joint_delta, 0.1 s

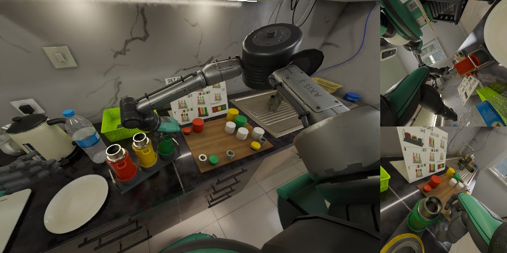R joints 109 19 -116 102 81 -99 154, 455 -93 170, 9 0 -100, 30 -95 2, 22, tips 17 21 107, 17 72 108, 6 44 66, -10 41 58, -22 42 53. L joints 26 82 -39 95 -14 71 -4, 440 273 230, 69 -70 -20, 71 71 -1, 96, tips 15 12 123, 22 -105 124, 4 -106 125, -13 -107 121, -28 -105 102. Torso joints 347. Base. Head -23 40. Camera 94 -33 552, 68 -30 -67, -39 -92 1

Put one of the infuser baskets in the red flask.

R532514530508526469478501t500500500i500501500m500500506r500499506l501498505 L500501500500500500500500t500501500i500500500m500500500l500500500 B500500500
